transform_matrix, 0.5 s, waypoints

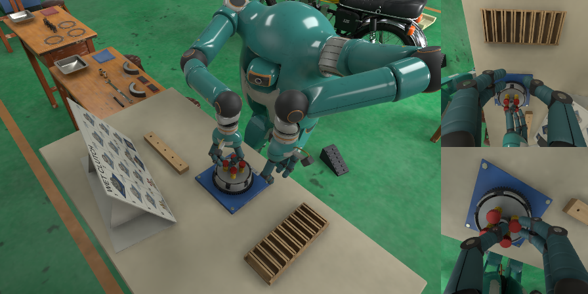R 440 160 104, 0 -1 -100, 51 -86 1, 14, tips 0 -17 145, 12 15 146, -12 13 146. L 427 348 205, -1 1 -100, 100 -1 -1, 27, tips 0 23 145, 12 -22 146, -12 -22 146. Base. Camera 882 630 848, -46 -52 -72, -76 65 1
right matrix: 0.858 0.513 -0.001 0.440 0.513 -0.858 -0.007 0.160 -0.005 0.005 -1.000 0.104; gripper: 0.014; thumb: 0.000 -0.017 0.145; index: 0.012 0.015 0.146; middle: -0.012 0.013 0.146
left matrix: 0.007 1.000 -0.007 0.427 1.000 -0.007 0.010 0.348 0.010 -0.007 -1.000 0.205; gripper: 0.027; thumb: 0.000 0.023 0.145; index: 0.012 -0.022 0.146; middle: -0.012 -0.022 0.146
base: 0.000 0.000 0.000

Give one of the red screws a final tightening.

right matrix: 0.747 0.665 0.000 0.440 0.665 -0.747 -0.007 0.160 -0.004 0.005 -1.000 0.104; gripper: 0.016; index: 0.012 0.015 0.145; middle: -0.012 0.014 0.146
left matrix: 0.007 1.000 -0.006 0.427 1.000 -0.007 0.010 0.348 0.010 -0.007 -1.000 0.205; gripper: 0.028; thumb: 0.000 0.024 0.145; middle: -0.012 -0.021 0.146
